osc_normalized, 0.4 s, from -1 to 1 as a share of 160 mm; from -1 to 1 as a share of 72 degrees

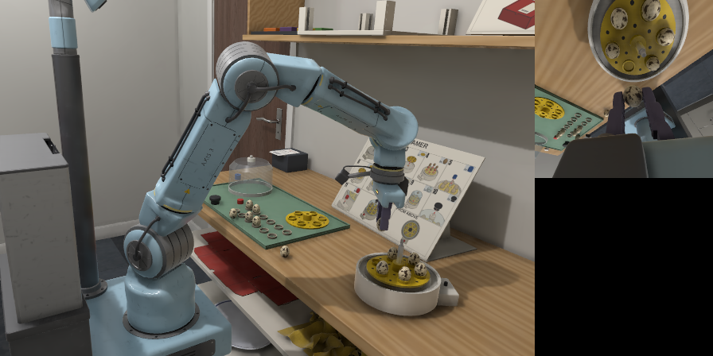R 476 -229 165, 0 0 -100, -57 -82 0, 24. Base. Camera -207 -810 514, 53 80 -30, 84 -54 4

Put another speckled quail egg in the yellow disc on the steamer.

[0.002, 0.003, -0.163, 0.000, 0.000, 0.000, 0.40, 0.000, 0.000, 0.000]
